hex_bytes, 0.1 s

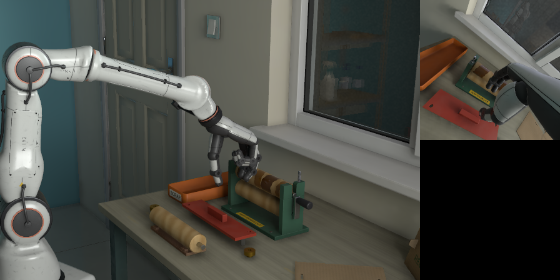R 65 577 1678, 2 100 1, 85 -2 53, 62, tips 21 25 177, 34 108 178, 9 108 178, -14 57 94, -30 55 85. Base. Camera 1485, 0 27 96, 100 -1 0

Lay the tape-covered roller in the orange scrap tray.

7D68E377480D7FD8008BF800800800800800800800800800800800800800800800800800800
